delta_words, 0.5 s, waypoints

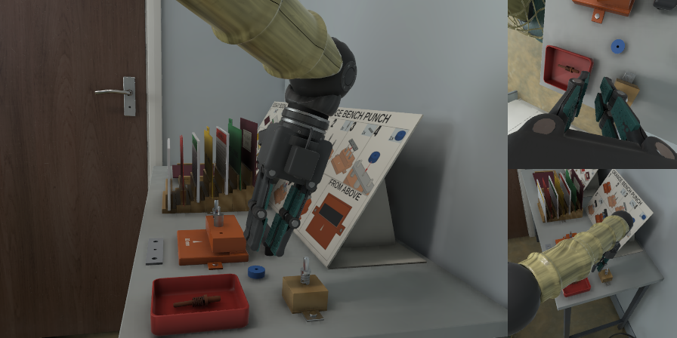R 23 187 512, -28 96 -6, 94 28 20, 22. Camera 287, 1 18 98, 100 -3 0

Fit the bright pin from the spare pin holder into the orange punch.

R right 52 up 6 away 10 tipaway 3 tipright 16 open 3
